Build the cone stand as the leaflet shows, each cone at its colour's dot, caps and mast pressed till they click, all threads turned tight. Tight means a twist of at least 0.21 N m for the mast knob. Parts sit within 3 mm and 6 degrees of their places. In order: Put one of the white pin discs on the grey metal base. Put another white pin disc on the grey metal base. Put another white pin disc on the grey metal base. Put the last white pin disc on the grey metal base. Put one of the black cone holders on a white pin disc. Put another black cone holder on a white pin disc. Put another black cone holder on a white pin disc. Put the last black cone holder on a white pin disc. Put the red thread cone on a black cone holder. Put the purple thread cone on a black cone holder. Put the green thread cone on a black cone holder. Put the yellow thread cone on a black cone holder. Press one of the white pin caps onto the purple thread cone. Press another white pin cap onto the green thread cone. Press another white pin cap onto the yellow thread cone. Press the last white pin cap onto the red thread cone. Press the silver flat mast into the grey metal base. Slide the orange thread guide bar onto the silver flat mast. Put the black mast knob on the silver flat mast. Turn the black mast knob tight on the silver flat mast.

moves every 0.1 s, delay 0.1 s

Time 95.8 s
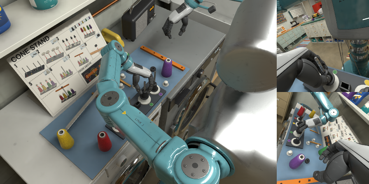C553 R540662454500600500404500471035t515522624i521571625m504572625e632624452 L505694398510594467402503479015t515468624i522438625m504437625e482643343

L500507500
hold
hold
Lt500495499i499503499
Lt500498500i500501500m500501500
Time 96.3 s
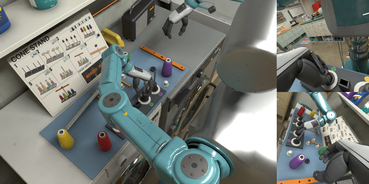C553 R540662454500600500404500471035t515522624i521571625m504572625e632624452 L505698398509594467402503480015t516468624i522438625m504437625e483645344

Lt500501500i500499500m500499500
Lt500501500i500498500m500498500
Lt500502500i500498500m500498500
Lt500502500i500497500m500497500
Lt500506500i500494500m500495500
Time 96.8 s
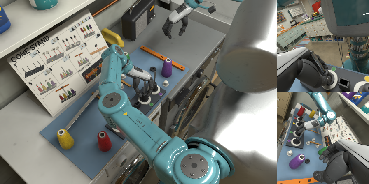C553 R540662454500600500404500471035t515522624i521571625m504572625e632624452 L505698398509594467402503479019t515470625i521436626m504435625e483645344

Lt500511500i500489500m500489500
L500500500t500515500i500486500m500486500
Lm500490500
hold
hold
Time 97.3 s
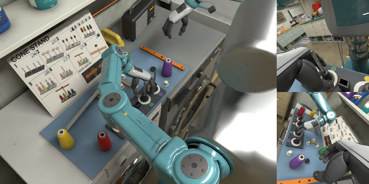C553 R540662454500600500404500471035t515522624i521571625m504572625e632624452 L505698398509594467402503479048t515484625i522421626m504421625e483645344

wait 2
L500499500
L500492500e496492500
L500482500
L500471500
L500462500
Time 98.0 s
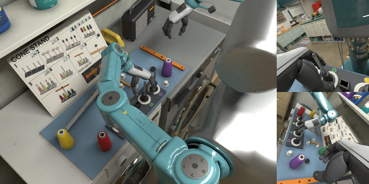C553 R540662454500600500404500471035t515522624i521571625m504572625e632625452 L505695398509594467402502479052t515487625i522420626m504420625e481642343

L500455500
L499452498500499500500e490472495
L493456490501496501500
L485463479503492502500
L478476468505488503500
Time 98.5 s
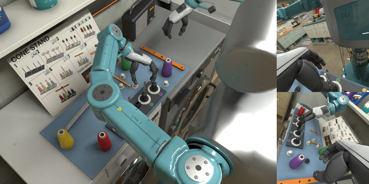C553 R540662454500600500404500471035t515522624i521571625m504572625e632625452 L504673397509594469403502477052t515487625i522420626m504420625e475630340

L473488460506485504500e461494437
L471496457506484504500e467496433
L471498456506484504500e474498430
L471500456506484504500e482501431
L470502457506484504500e489502432
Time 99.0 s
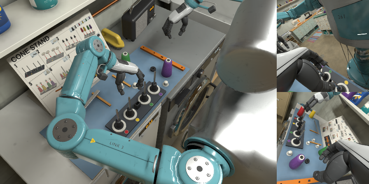C553 R540662454500600500404500471035t515522624i521571625m504572625e632625452 L491666378508598481412498453052t515487625i522420626m504420625e457627308

L471504457506485504500e496502433
L472508456506486504500e502503435
L472512458505486504500e508504437
L473517460505487503500e512505444
L477520466504490503500
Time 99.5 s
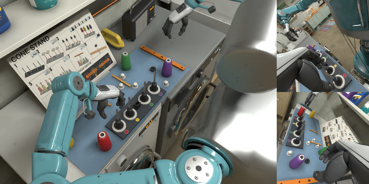C553 R540662454500600500404500471035t515522624i521571625m504572625e632625452 L475669356504600495428499430052t515487625i522420626m504420625e455628274

L482523474503492502500
L489523484502495502500
L494520491
L498512497500499501500
hold
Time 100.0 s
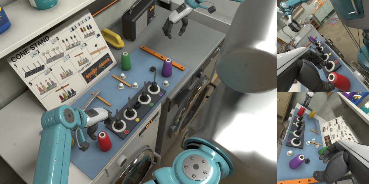C553 R540662454500600500404500471035t515522624i521571625m504572625e632625452 L467680344501600501437501422052t515487625i522420626m504420625e461632257

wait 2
L500500500
L500501500
L500508500
L500516500499500499500
L500519500
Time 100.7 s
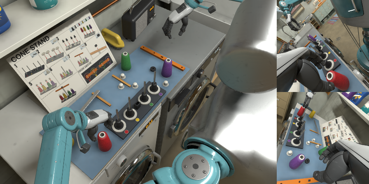C553 R540662454500600500404500471035t515522624i521571625m504572625e632625452 L467682344500600500438500422052t515487625i522420626m504420625e461632257

L500518500
L501514500
L501511500
hold
hold
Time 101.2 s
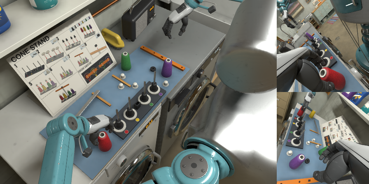C553 R540662454500600500404500471035t515522624i521571625m504572625e632625452 L467690344501600500438500422052t515487625i522420626m504420625e461635258

hold
Lt500495500i499503500m500503500
Lt500490500i499509500m500508500
Lt500487500i500512500m500512500
Lt500498500i500501500m501500500
Lt500494499i500503499m500501500
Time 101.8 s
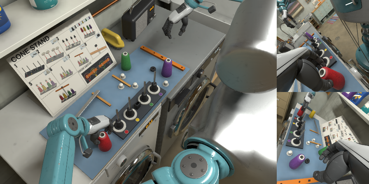C553 R540662454500600500404500471035t515522624i521571625m504572625e632625452 L467691344501600500438500422036t515478625i521427626m504427625e461635258

Lt501489497i500506498m500501499
L500499500t501483496i500511498m500507499
L500492500i500511498
L500482500
L501471501500501500500
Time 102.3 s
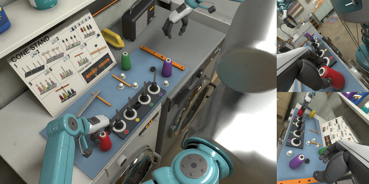C553 R540662454500600500404500471035t515522624i521571625m504572625e632625452 L467690344501600500438500422032t515475624i521429625m504428625e461635258

L501463503500502500500
L503456507500504500500e495484509
L505452510500506500500
L509452514500509500500
L512456518500513500500
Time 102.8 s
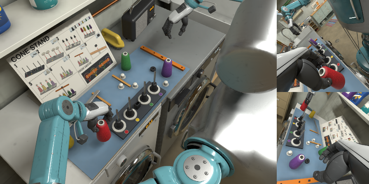C553 R540662454500600500404500471035t515522624i521571625m504572625e632624452 L468670346501600500434500425032t515475624i522429625m504428625e459628261

L513464522500516500500
L514473524500517500500
L515481524500517500500e494488538
L514485522500517500500e496490537
L511492518500515500500
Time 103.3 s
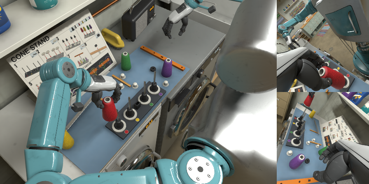C553 R540662454500600500404500471035t515522624i521571625m504572625e632624452 L475653357501600500416500446032t515475624i522429625m504428625e455623279

L509498515500511500500
L506503510500507500500
L503506505500505500500
L501506502
hold
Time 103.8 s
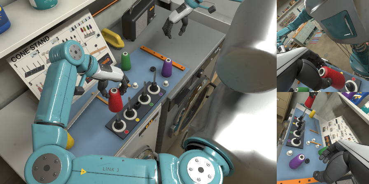C553 R540662454500600500404500471035t515522624i521571625m504572625e632625452 L479652364500600499407500463032t515475624i522429625m504428625e454622291

Lt503486497i499510498
hold
hold
L499507499501500499500
L499516498502500498500
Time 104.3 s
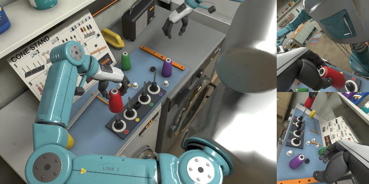C553 R540662454500600500404500471035t515522624i521571625m504572625e632625452 L479653364500600499407500463032t516475624i521429625m504429625e454622291

L499525499502500498500
L500530499
L500534500e501515495
L500536500e501513496
L500536500t500486496m500504498e501513497
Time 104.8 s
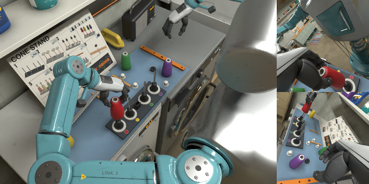C553 R540662454500600500404500471035t515522624i521571625m504572625e632625452 L479666364503600501407503463032t516475624i521429625m504429625e454630288

L500534500
L500528500
L500522500
L500515500
L500509500
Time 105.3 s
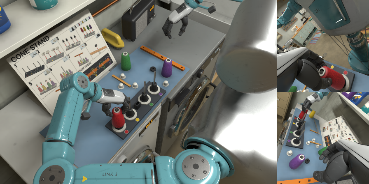C553 R540662454500600500404500471035t515522624i521571625m504572625e632625452 L479682364503600501407503463032t515475624i521429625m504429625e455636287

L500504500
hold
hold
Rt500497500i500503500m500503500 L501500500t501489498i499508498m500504499
Rt500491500i500509500m500508500 Lt500496500i500503500m500501500
L500500500t500501500i500499500m500499500
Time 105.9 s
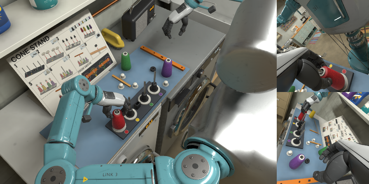C553 R540662454500600500404500471037t515521624i521573625m504574625e632625452 L479684364503600502407503463032t515476624i521429625m504429625e455638287

Lt500501500i500498500m500498500
Lt500501500i500498500m500498500
Lt500502500i500498500m500497500
Lt500506500i500495500m500495500
Lt500509500i500493500m500494500
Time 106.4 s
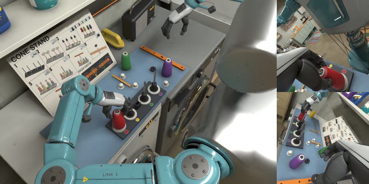C553 R540662454500600500404500471052t515513624i521580625m504580625e632625452 L479684364503600502407503463038t515478624i521426626m504425625e455638287

hold
hold
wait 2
R499501499 L500499500
R497505494500501500500 L500492499
R495511487500503500500 L498483498500499500500
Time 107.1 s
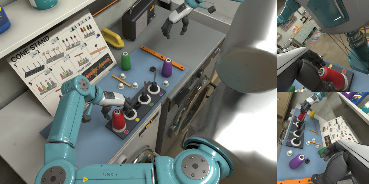C553 R540662454500600500404500471052t515513624i521580625m504580625e632625452 L479684364503600502407503463052t515486624i521420626m504420625e455637287

R493519479500504500500 L495472495500496500500
R491525475500504500500 L490466491500492500500
R491529474500504500500 L485467486499487500500e500482478
R491529477500504500500 L481472483499484500500e502483471
R494526484 L480480481500482500500
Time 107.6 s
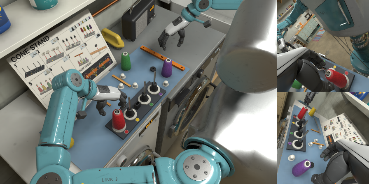C553 R536673444500600500403500478052t515513624i521580625m504580625e630627453 L475670360502600502412503453052t515486624i521420626m504420625e455631281

R497521491 L480487482500482500500
R499512496500501501500 L481492483499482500500
L481495483499482500500
R500500500 L482496483500482500500
L482497483500483500500
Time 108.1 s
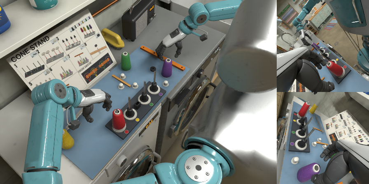C553 R534681439500600500402500481052t515513624i521580625m504580625e629629453 L465664351502600501431502427052t515486624i521420626m504420625e457627266

L482497483499483500500
L482498483499482501500
L482498483499482501500
L482499483499482500500
L482499484500482500500
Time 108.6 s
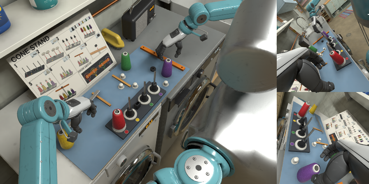C553 R534681439500600500402500480052t515513624i521580625m504580625e629629453 L455662342501600501458501409052t515486624i521420626m504420625e462626254

L482500484500483500500
L484500485500484501500
L486500487499486501500
L489500490499489500500
L492499493500492500500
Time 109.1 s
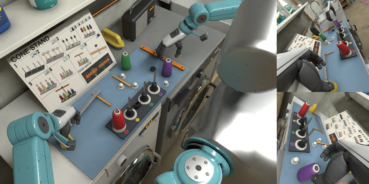C553 R534681439500600500402500480052t515513624i521580625m504580625e629629453 L447662334500600500487500401052t515486624i521420626m504420625e467626246

L496500496
hold
hold
hold
R500508500
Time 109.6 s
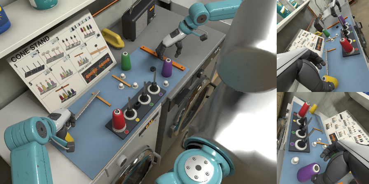C553 R534681439500600500402500480052t515513624i521580625m504580625e629629453 L444662332500600500494500400052t515486624i521420626m504420625e468626244

R499516501500499499500
R499520501e496503501
R500519501e498501501
R501515499
R500510500
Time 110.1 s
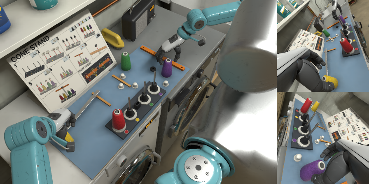C553 R534690439501600500402501480052t515513624i521580625m504580625e627630454 L444662332500600500494500400052t515486624i521420626m504420625e468626244

hold
R500502500
hold
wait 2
Rt500506500i500494500m500494500
Rt500512500i500489500m500489500
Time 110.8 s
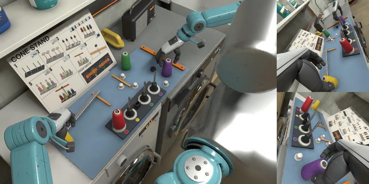C553 R534691439501600500402501480052t515513624i521580625m504580625e627631454 L444662332500600500494500400052t515486624i521420626m504420625e468626244

Rt500512500i500488500m500488500
Rt500502500i500499500m500499500
Rt501505499i500498499m500500499
Rt501511498i500495499m500499499
R500496500t501512497i499493498
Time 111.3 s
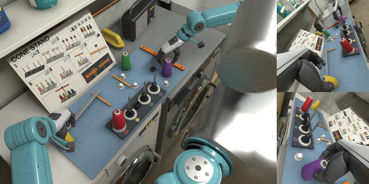C553 R534691439501600500402501480034t515523624i521571625m504572625e627631454 L444662332500600500494500400052t515486624i521420626m504420625e468626244

R500488499t501512498i499491498m500495499
R498477497500499500500i499490498m500494499
R496467495500497501500
R495460491499495500500t501513497i500491498
R493455488499494500500t501515497i500491498
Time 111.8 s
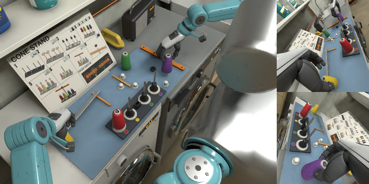C553 R533681438500600500403500477031t515524624i521569625m504570625e627629454 L444662332500600500494500400052t515486624i521420626m504420625e468626244

R490454484500492500500t501516496i500490498m500494498
R487456480500490500500
R484461476500487500500e472485505
R482467472500485500500
R482474470500483500500
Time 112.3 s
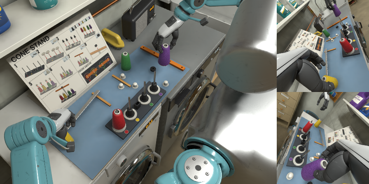C553 R527659428500600500409500460030t515524624i521569625m504570625e618623456 L444662332500600500494500400052t515486624i521420626m504420625e468626244

R482480470500483500500
R484487473500485500500
R487493477500487500500
R491499484499490500500
R494505491499494500500
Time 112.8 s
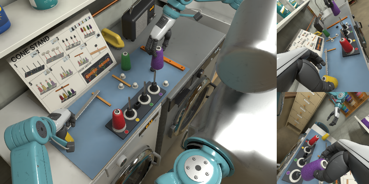C553 R518651414501600500423501437030t515524624i521569625m504570625e601618457 L444662332500600500494500400052t515486624i521420626m504420625e468626244

R497507496
R499504498500499500500
hold
hold
hold
R500508500500500501500
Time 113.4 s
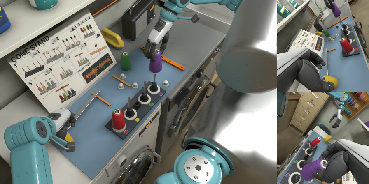C553 R517653412501600500425500433030t515524624i521569625m504570625e597620457 L444662332500600500494500400052t515486624i521420626m504420625e468626244

R500516500e505504501
R501525501
R500530501
R500535500
R500536499
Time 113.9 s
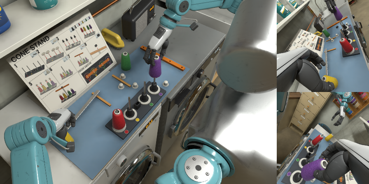C553 R517662412500600500425500433030t515524624i521569625m504570625e599623457 L444662332500600500494500400052t515486624i521420626m504420625e468626244

R501536500
R500534500
R500529500e501509500
R500522500500500501500
R500514500
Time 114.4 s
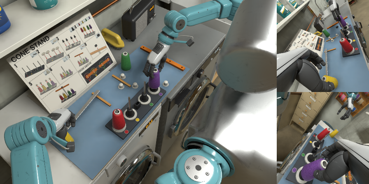C553 R517680412500600499425500433030t515524624i521569625m504570625e600631457 L444662332500600500494500400052t515486624i521420626m504420625e468626244

R500509500
R500505500
hold
hold
Rt500512498i499492499m501496499
Rt500504500i500497500m500498500
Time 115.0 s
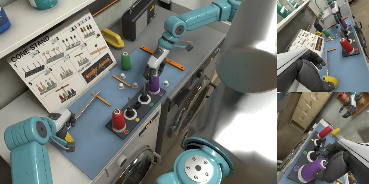C553 R517685412499600500425499433030t515524624i521569625m504570625e600632457 L444662332500600500494500400052t515486624i521420626m504420625e468626244

Rt500499500i500501500m500501500
Rt500499500m500501500
Rt500499500i500502500m500502500
Rt500498500i500502500m500502500
Rt500494500i500506500m500506500
Rt500491500i500509500m500508500
Rt500493500
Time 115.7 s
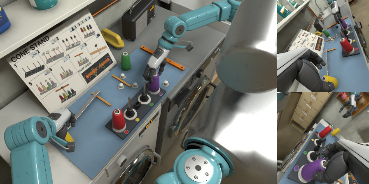C553 R517685412499600500425499433041t515519625i522575626m504575626e600632457 L444662332500600500494500400052t515486624i521420626m504420625e468626244

hold
hold
hold
R500498500
R498492502
R495485505
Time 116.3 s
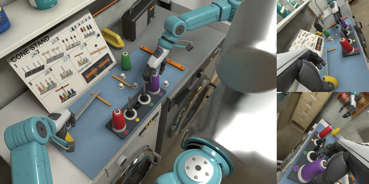C553 R517684412499600500425499433052t515514625i522580626m504580626e600632457 L444662332500600500494500400052t515486624i521420626m504420625e468626244

R488481513
R481481522
R473485531
R468491535
R466495537e472498495
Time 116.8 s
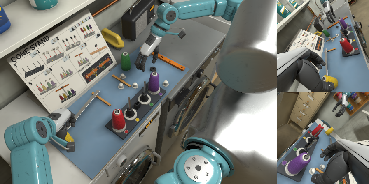C553 R508676423499600499425499433052t515513625i522581626m504580626e595630457 L444662332500600500494500400052t515486624i521420626m504420625e468626244

R466498538e469498493
R466501539501501500500e467500491
R467504538e464503488
R470507534e464502487
R474510529501500500500
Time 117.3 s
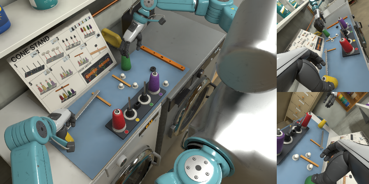C553 R491676443500600499425499434052t515513625i522581626m504580626e579630453 L444662332500600500494500400052t515486624i521420626m504420625e468626244

R482513520
R489514512
R495510506
hold
hold
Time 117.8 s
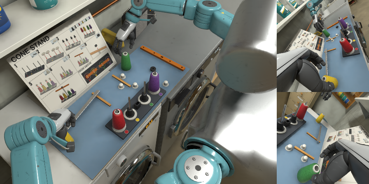C553 R484681451500600500425500433052t515513625i522581626m504580626e567633447 L444662332500600500494500400052t515486624i521420626m504420625e468626244

hold
R500508501
R499516501
R499520500
R500519499
R500515500
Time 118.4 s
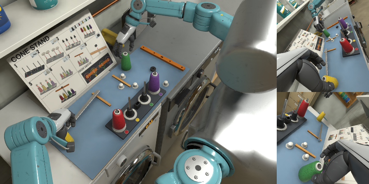C553 R484687451500600500425500434052t515513625i522581626m504580626e566635446 L444662332500600500494500400052t515486624i521420626m504420625e468626244

R500511500
hold
hold
hold
hold
Rt500507500i500494500m500494500
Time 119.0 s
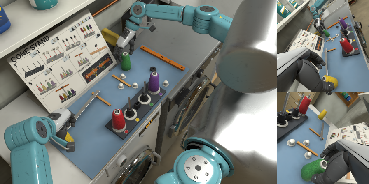C553 R484691451500600500425500434052t515513625i522581626m504580626e566638446 L444662332500600500494500400052t515486624i521420626m504420625e468626244

Rt500512500i500488500m500488500
Rt500512500i500487500m500488500
Rt501504499i499497499m500499499
Rt501507499i499497499m500500499
Rt501513497i499494498m500498499
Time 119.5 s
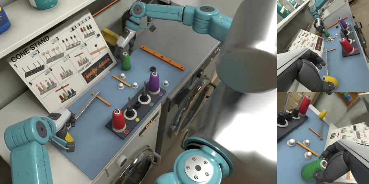C553 R484691451500600500425500434034t515522625i521571626m504572625e566638446 L444662332500600500494500400052t515486624i521420626m504420625e468626244

R500496499t501514497i500491498m500496499
R501488498t501515496i500489497m500493498
R503477495500499500500
R505469489500496500500
R508464481500493500500i499490498e509481507
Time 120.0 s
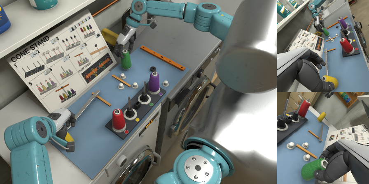C553 R484685449500600500426500433031t515525624i521570625m503571625e567636447 L444662332500600500494500400052t515486624i521420626m504420625e468626244

R511462474500491499500
R514463469500489499500
R516466465500488500500
R517470462499486500500
R518473460499485500500e503488502
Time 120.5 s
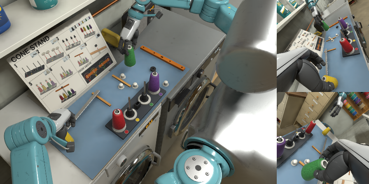C553 R491666434500600501440501420031t515525624i521570625m503571625e572627450 L444662332500600500494500400052t515486624i521420626m504420625e468626244

R518476458499484499500e501488500
R519478457500483499500e499490499
R519480457499483500500e496492498
R518482458499483500500
R517486462499484500500
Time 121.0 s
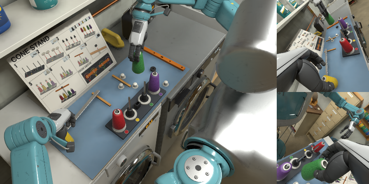C553 R500655412500600501466500406031t515525624i521570625m503571625e573622450 L444662332500600500494500400052t515486624i521420626m504420625e468626244

R514491468500486499500
R510497477500490499500
R506502486499494500500
R503505493499496500500t500514497i500490498
hold
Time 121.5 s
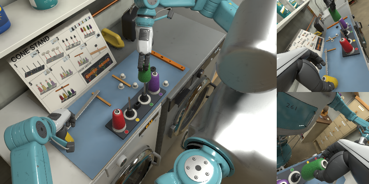C553 R506652399500600500484500401031t515525624i521570625m503571625e570621449 L444662332500600500494500400052t515486624i521420626m504420625e468626244

R500501499
hold
hold
R501507500
R501516500
